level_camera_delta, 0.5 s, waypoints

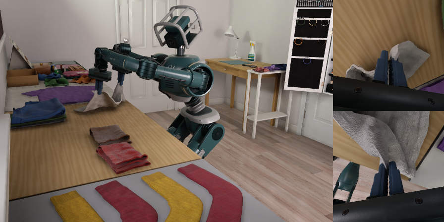R -275 392 1791, -17 98 7, -90 -18 40, 5. L -360 396 1575, -16 99 5, -95 -16 25, 5. Base. Camera 1337, 0 30 95, 100 -1 0

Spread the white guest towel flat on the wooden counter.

R469466495502481505495 L504465463502484505495 B500500500
